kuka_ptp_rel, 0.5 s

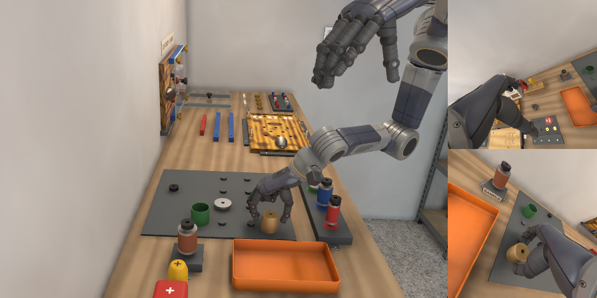R joints 22 10 -43 89 -21 -71 50, 497 -165 37, 0 -1 -100, 90 -44 0, 52, tips 15 14 124, 24 80 125, 6 80 125, -10 40 66, -22 39 60. L joints -59 92 52 97 -75 -97 -33, 506 106 459, 0 0 -100, -100 0 0, 96, tips 15 12 123, 21 -106 124, 4 -106 125, -13 -107 122, -28 -104 102. Torso joints 735. Base. Camera 821 569 574, -24 -88 -41, -97 24 4

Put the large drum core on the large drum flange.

R: PTP_REL {A1 -0.05, A2 0.11, A3 0.05, A4 0.35, A5 0.12, A6 -0.40, A7 -0.19}
R: GRIP(38.3)
R: SET_thumb({thumb_x -0.1, thumb_y 8.7, thumb_z -0.4})
R: SET_index({index_x 0.1, index_y -7.2, index_z -0.3})
R: SET_middle({middle_x 0.0, middle_y -7.3, middle_z -0.2})
